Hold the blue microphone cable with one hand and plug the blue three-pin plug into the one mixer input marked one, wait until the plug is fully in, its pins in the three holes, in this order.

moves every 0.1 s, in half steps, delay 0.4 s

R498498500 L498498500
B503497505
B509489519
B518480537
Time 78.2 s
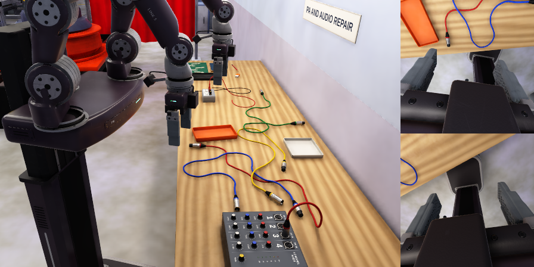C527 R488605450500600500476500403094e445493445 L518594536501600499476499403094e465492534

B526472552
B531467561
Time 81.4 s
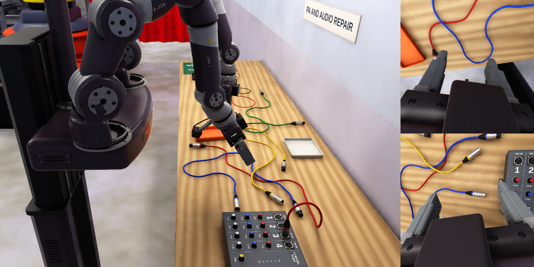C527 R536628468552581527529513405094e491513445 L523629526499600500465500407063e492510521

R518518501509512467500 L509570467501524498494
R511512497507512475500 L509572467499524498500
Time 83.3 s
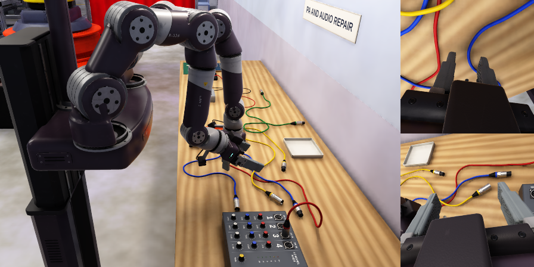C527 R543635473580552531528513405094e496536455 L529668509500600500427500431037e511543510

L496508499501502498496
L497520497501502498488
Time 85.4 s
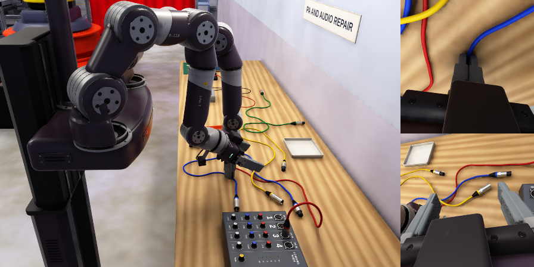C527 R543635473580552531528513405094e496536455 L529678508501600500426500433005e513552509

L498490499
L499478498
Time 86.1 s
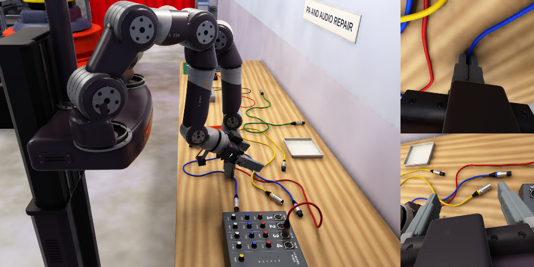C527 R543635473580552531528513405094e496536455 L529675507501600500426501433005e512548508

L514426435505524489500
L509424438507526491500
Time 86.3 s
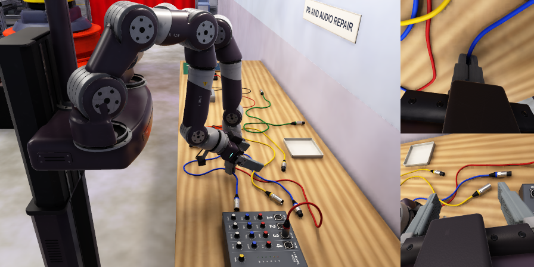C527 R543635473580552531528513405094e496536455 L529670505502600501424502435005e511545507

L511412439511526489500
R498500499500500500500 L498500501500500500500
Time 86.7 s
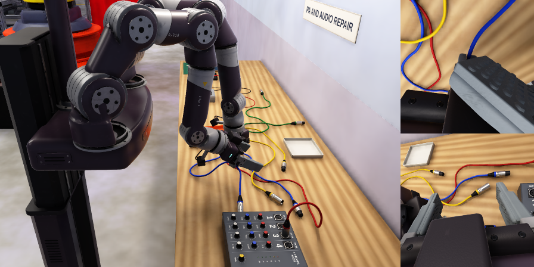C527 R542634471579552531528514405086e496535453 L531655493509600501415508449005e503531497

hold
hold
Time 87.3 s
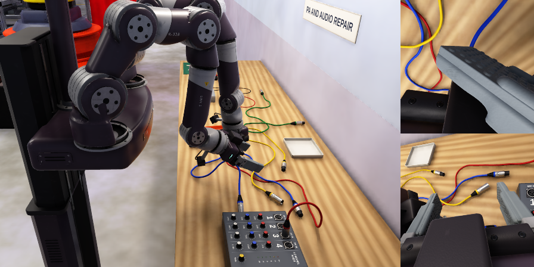C527 R543634470579552532528515405091e496535452 L530654493509600500413508451005e504531498

R488504437497508481500 L508492500501502498500
R488504445497508481500 L516484500503504497500
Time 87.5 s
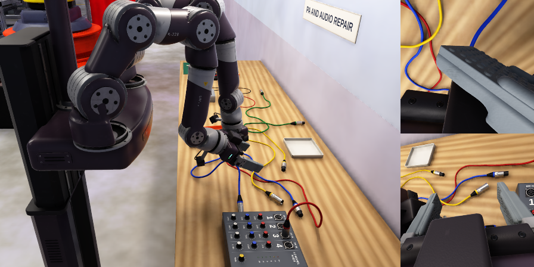C527 R542633470580551532528515405093e497535452 L530654493510600501413509451005e503530498

R487504463499510481500 L527472501503506497500
R487504480499510481500 L535464501505510495500
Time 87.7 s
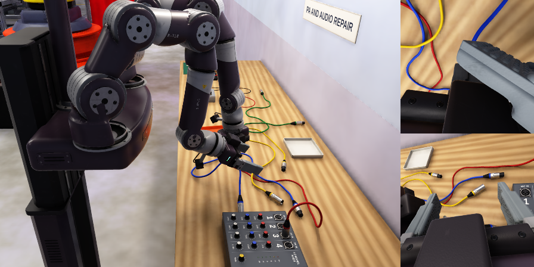C527 R541634466582549530527514405094e497537451 L530653492509600502413509451005e503531497

R488504490499508481500 L539458500505512495500
R487504496499508481500 L540454497506512493500
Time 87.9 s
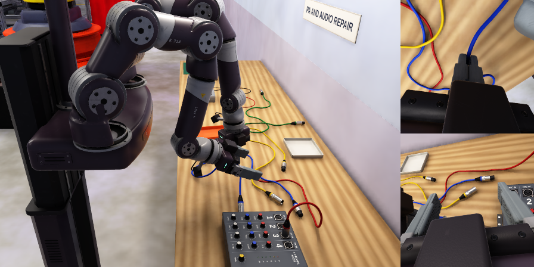C527 R540634458587542527524511404094e499544447 L532652492510599502413510452005e503530497

R488504497498508483500 L533450486506510493500
R487504496498508483500 L524446480506510493500
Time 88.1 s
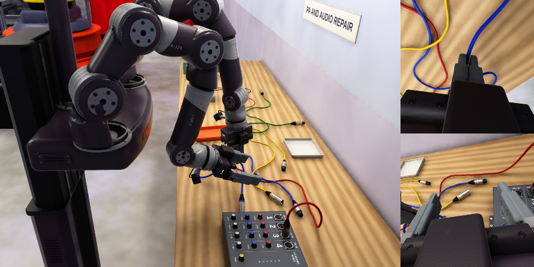C527 R539635454590536523522509403094e499548449 L535649492511599503412511454005e502528497

R487506501498508483500 L518442474504512495500
R488508505498508483500 L514438473504510495500
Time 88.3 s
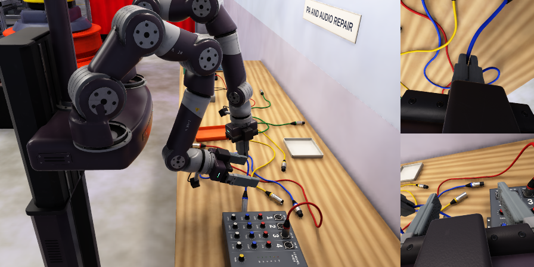C527 R538635454592532521520507402094e498551450 L538646492513599504410513458005e502526497

R492510514498508483500 L511432476503508497500
R496512524498508483500 L505428481502506499500
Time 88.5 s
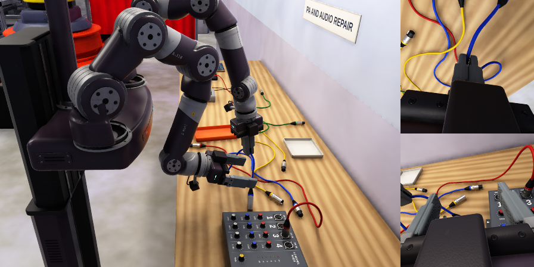C527 R537636453595525518517505402094e496557454 L543640490516599506409517462005e499522496

R499516533497508481500 L500422485
R501518535498508483500 L499418489
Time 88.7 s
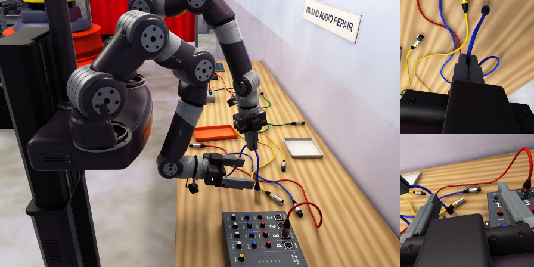C527 R536637454597519515515504401094e493562458 L545633488518598507408519467005e497518495

R505516535500508485500 L499416489502500501500
R512514530499506489500 L499418489
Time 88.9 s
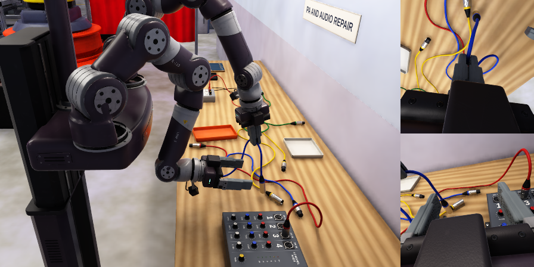C527 R535638455598513512512503401094e490566462 L546626485519598507407521469005e494514495

R527510524498504493500 L499420489
R539508515 L499426489500500500500
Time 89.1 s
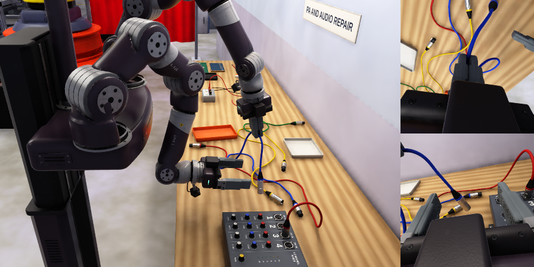C527 R535641459599505509509501400094e486572466 L546618484520598507407521470005e490509495

R545506510501500498500 L498444491
R543504510 L497462495
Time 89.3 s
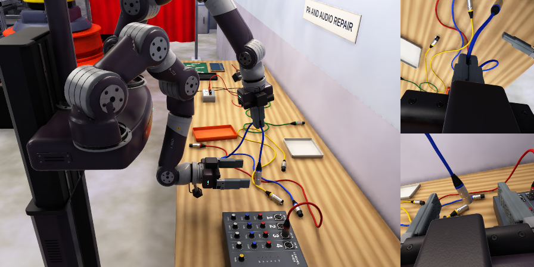C527 R536642463600500506506500400094e484575468 L546609483520598508407521471005e486505496

R533502507 L499482498
R522500504
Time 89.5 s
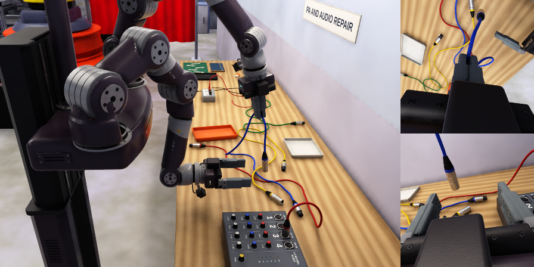C527 R540643465600498505505499400094e486577467 L546601482520598508407521471005e483501497

hold
hold
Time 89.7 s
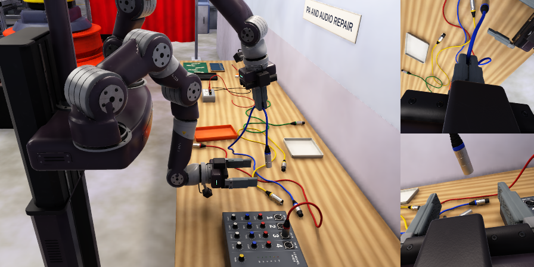C527 R545644466600497504504500400094e489578466 L546596481520598508407521471005e481500497

R499498498
hold
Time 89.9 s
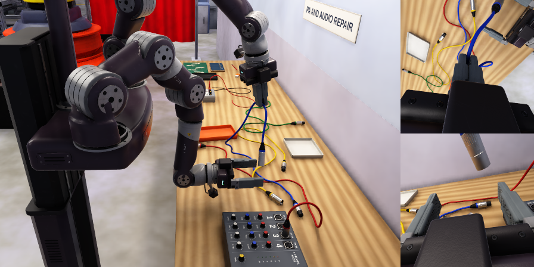C527 R548645467600497505505500400094e490578465 L546594481520598508407521471005e481500497

hold
hold
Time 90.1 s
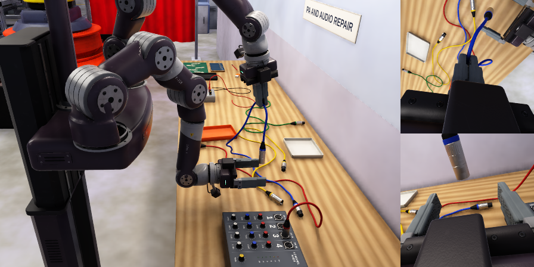C527 R549644467600497505505500400094e491578465 L546594481520598508407521471005e481500497

hold
hold
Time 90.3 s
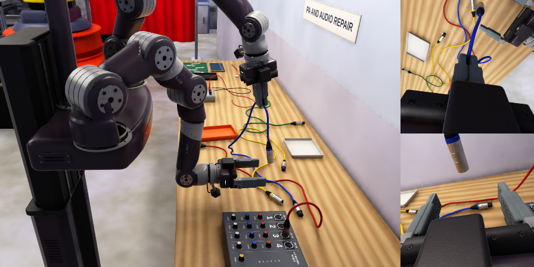C527 R549644467600497505505500400094e491577465 L546594481520598508407521471005e481500497

hold
hold
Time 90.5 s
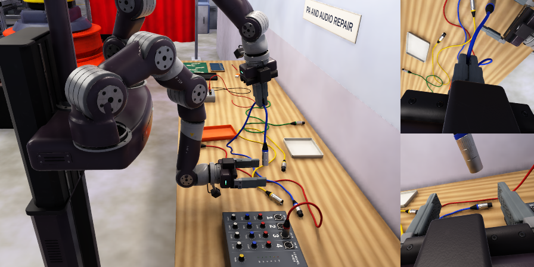C527 R549644467600498505505500400094e491577465 L546594481520598508407521471005e481500497

hold
hold
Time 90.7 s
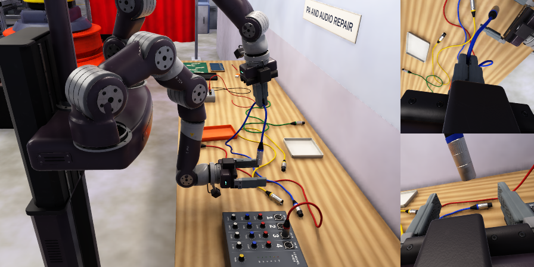C527 R549644467600498505505500400094e491577465 L546594481520598508407521471005e481500497

hold
hold
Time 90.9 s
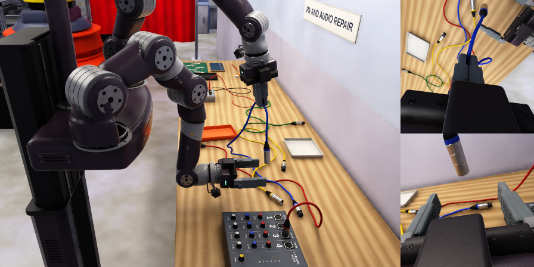C527 R549644467600498505505500400094e491577465 L546594481520598508407521471005e481500497

hold
hold
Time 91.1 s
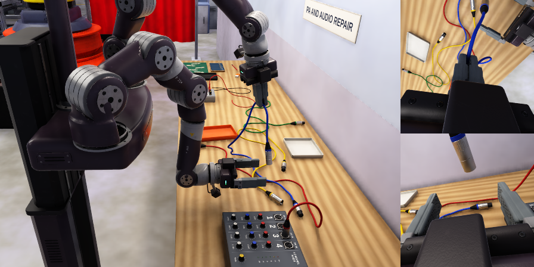C527 R549644467600498505505500400094e491577465 L546594481520598508407521471005e481500497

hold
hold
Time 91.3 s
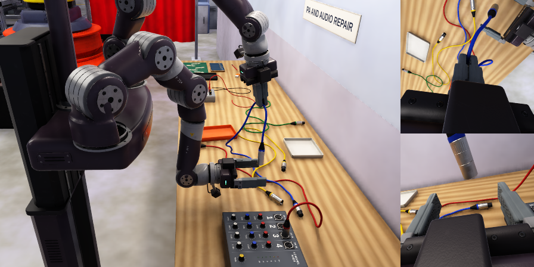C527 R549644467600498505505500400094e491577465 L546594481520598508407521471005e481500497

hold
hold
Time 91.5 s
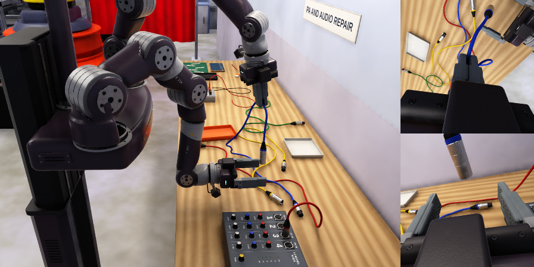C527 R549644467600498505505500400094e491577465 L546594481520598508407521471005e481500497

hold
hold
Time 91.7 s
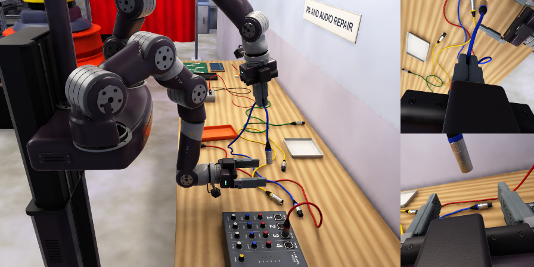C527 R549644467600498505505500400094e491577465 L546594481520598508407521471005e481500497

hold
hold
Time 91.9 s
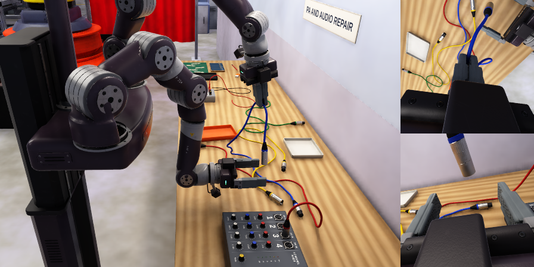C527 R549644467600498505505500400094e491577465 L546594481520598508407521471005e481500497

hold
hold
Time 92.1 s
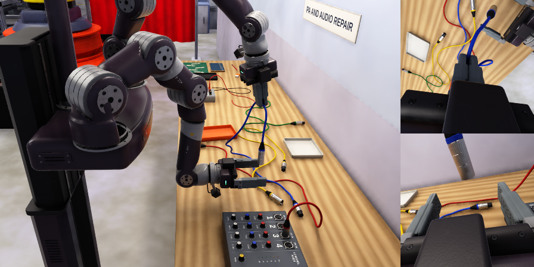C527 R549644467600498505505500400094e491577465 L546594481520598508407521471005e481500497

hold
hold
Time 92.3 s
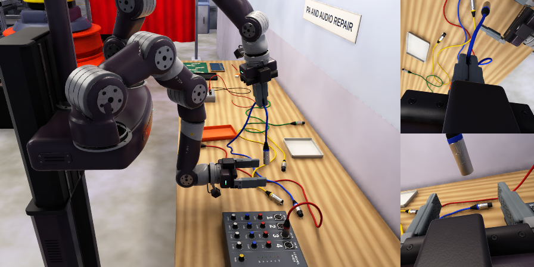C527 R549644467600498505505500400094e491577465 L546594481520598508407521471005e481500497

hold
hold
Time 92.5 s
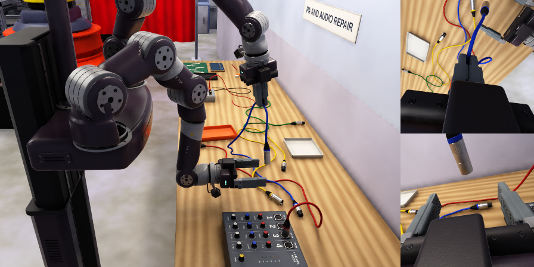C527 R549644467600498505505500400094e491577465 L546594481520598508407521471005e481500497

hold
hold
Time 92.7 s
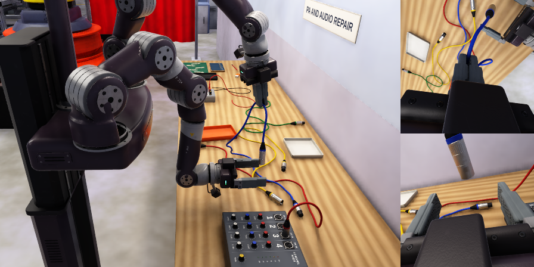C527 R549644467600498505505500400094e491577465 L546594481520598508407521471005e481500497

hold
hold
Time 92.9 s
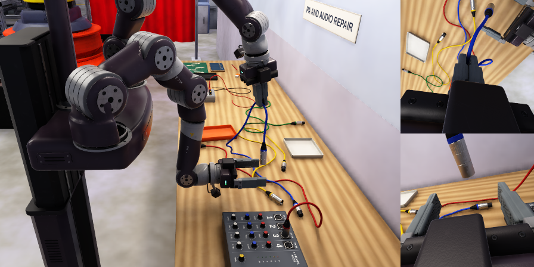C527 R549644467600498505505500400094e491577465 L546594481520598508407521471005e481500497

hold
hold
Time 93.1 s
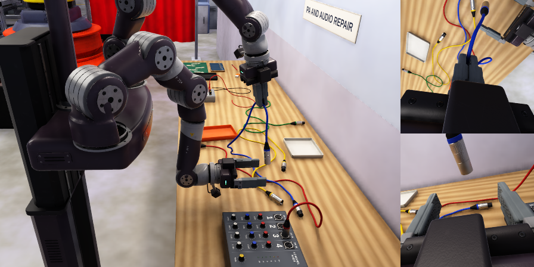C527 R549644467600498505505500400094e491577465 L546594481520598508407521471005e481500497

hold
hold
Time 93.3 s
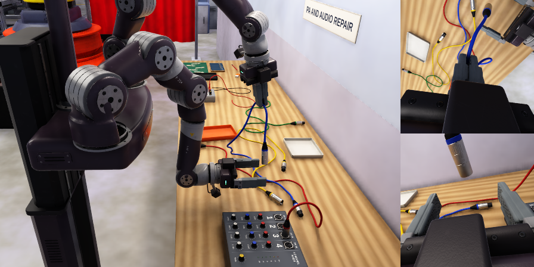C527 R549644467600498505505500400094e491577465 L546594481520598508407521471005e481500497

hold
hold
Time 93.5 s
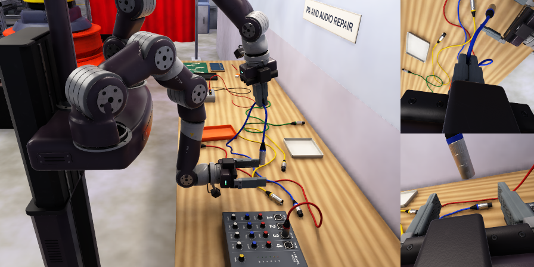C527 R549644467600498505505500400094e491577465 L546594481520598508407521471005e481500497

hold
hold
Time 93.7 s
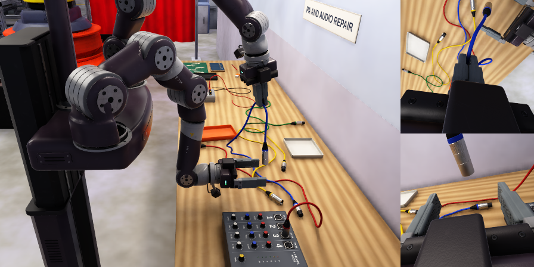C527 R549644467600498505505500400094e491577465 L546594481520598508407521471005e481500497

hold
hold
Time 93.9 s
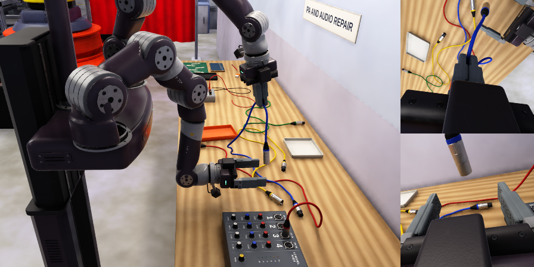C527 R549644467600498505505500400094e491577465 L546594481520598508407521471005e481500497

hold
hold
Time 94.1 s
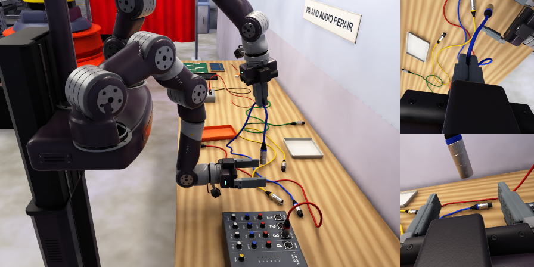C527 R549644467600498505505500400094e491577465 L546594481520598508407521471005e481500497

hold
hold
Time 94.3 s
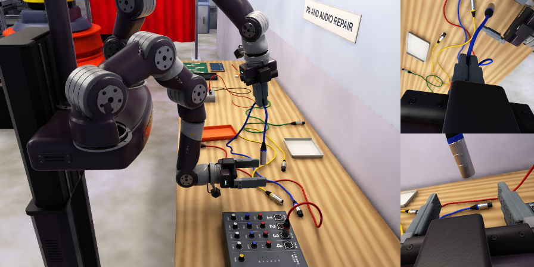C527 R549644467600498505505500400094e491577465 L546594481520598508407521471005e481500497

hold
hold
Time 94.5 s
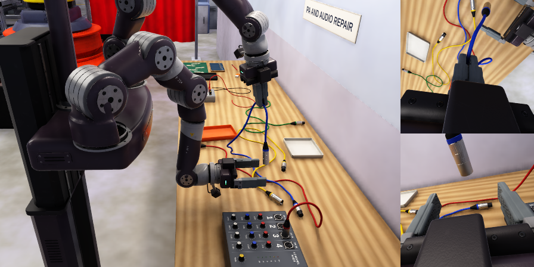C527 R549644467600498505505500400094e491577465 L546594481520598508407521471005e481500497

hold
hold
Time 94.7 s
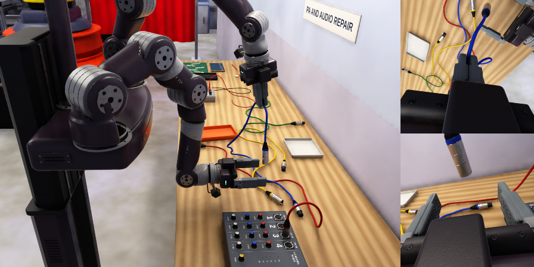C527 R549644467600498505505500400094e491577465 L546594481520598508407521471005e481500497

hold
hold
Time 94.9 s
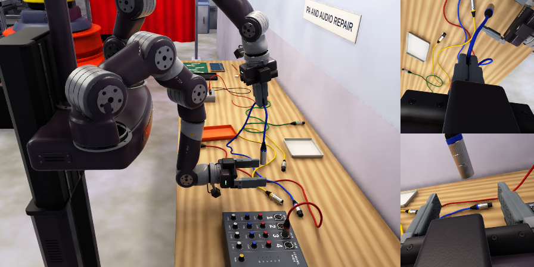C527 R549644467600498505505500400094e491577465 L546594481520598508407521471005e481500497

hold
hold
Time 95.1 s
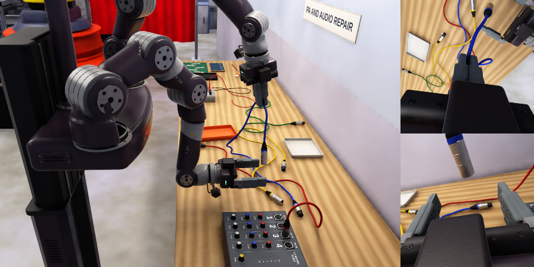C527 R549644467600498505505500400094e491577465 L546594481520598508407521471005e481500497

hold
hold
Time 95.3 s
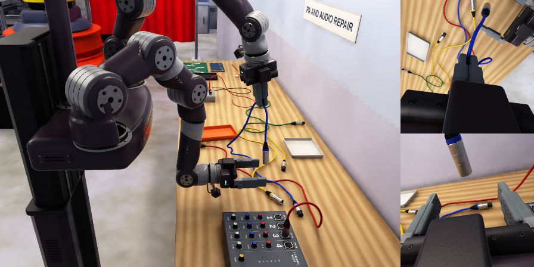C527 R549644467600498505505500400094e491577465 L546594481520598508407521471005e481500497

hold
hold
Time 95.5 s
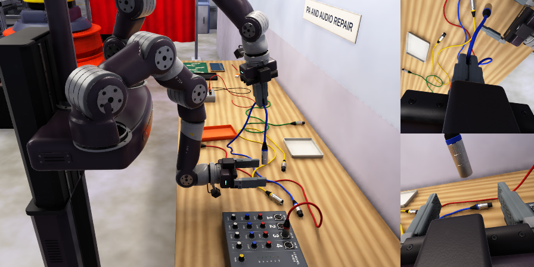C527 R549644467600498505505500400094e491577465 L546594481520598508407521471005e481500497

hold
hold
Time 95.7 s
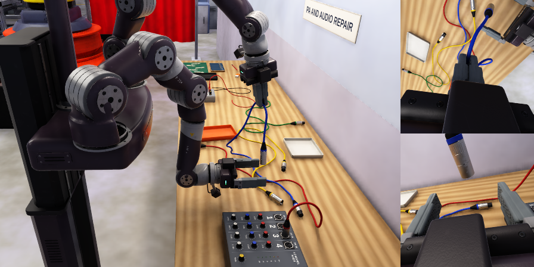C527 R549644467600498505505500400094e491577465 L546594481520598508407521471005e481500497

hold
hold
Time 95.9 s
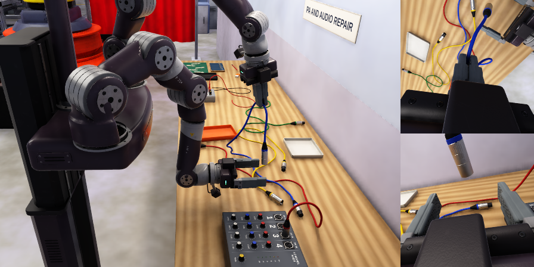C527 R549644467600498505505500400094e491577465 L546594481520598508407521471005e481500497

hold
R498498499499500502500
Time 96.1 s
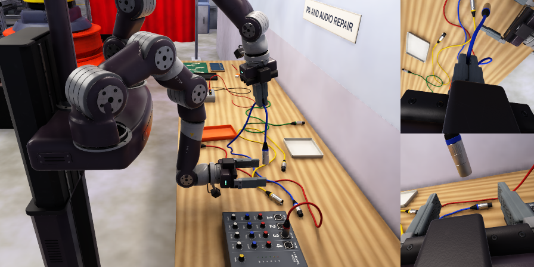C527 R549644467600498505505500400094e491577465 L546594481520598508407521471005e481500497

R498494499498500506500
R498490499499502512494
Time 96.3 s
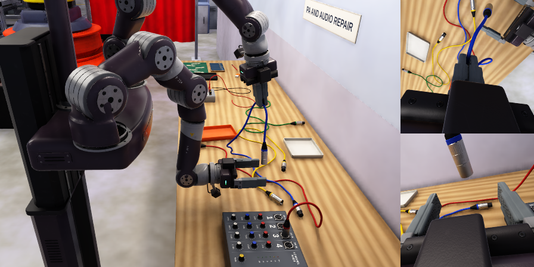C527 R549644467600498505505500400094e491577465 L546594481520598508407521471005e481500497

R500482500499506520500
R500478500496508528495
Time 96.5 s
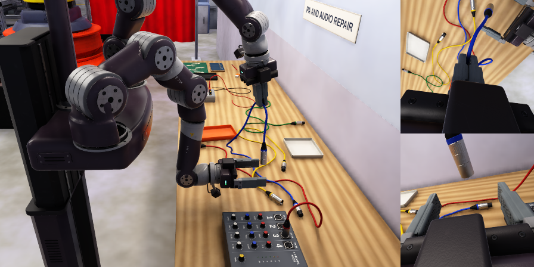C527 R549644467600498505505500400094e491577465 L546594481520598508407521471005e481500497

R500474500495508532500
R500472500495508534495
